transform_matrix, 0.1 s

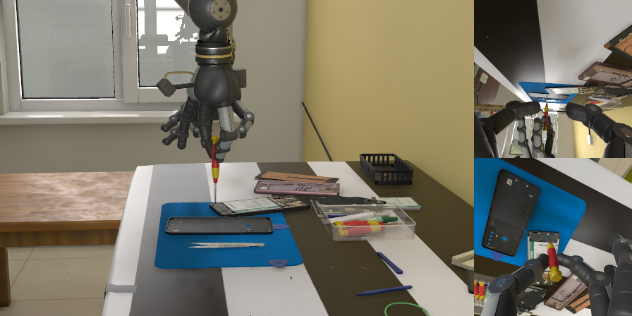R 338 77 806, 2 9 -100, -48 87 7, 6, tips 0 -12 144, 23 78 145, 0 11 146, -23 78 145. L 348 270 788, 0 -71 -71, 100 0 0, 29, tips 0 24 129, 23 -102 129, 0 -23 131, -23 -103 129. Base. Camera 322 -1054 1051, 4 97 -22, 100 -4 0
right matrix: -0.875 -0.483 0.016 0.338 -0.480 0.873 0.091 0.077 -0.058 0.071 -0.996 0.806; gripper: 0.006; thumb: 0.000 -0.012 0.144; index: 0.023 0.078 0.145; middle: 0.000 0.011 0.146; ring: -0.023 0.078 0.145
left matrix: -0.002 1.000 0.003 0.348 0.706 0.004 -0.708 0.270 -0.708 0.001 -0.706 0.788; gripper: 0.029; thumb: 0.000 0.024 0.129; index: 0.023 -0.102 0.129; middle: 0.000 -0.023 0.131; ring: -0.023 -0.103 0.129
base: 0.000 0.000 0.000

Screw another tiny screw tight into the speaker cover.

right matrix: -0.533 -0.845 -0.038 0.337 -0.845 0.529 0.081 0.078 -0.049 0.075 -0.996 0.806; gripper: 0.000; thumb: 0.000 0.006 0.136; middle: 0.000 -0.018 0.130
left matrix: -0.001 1.000 0.004 0.348 0.706 0.003 -0.708 0.270 -0.708 0.002 -0.706 0.788; index: 0.023 -0.102 0.130
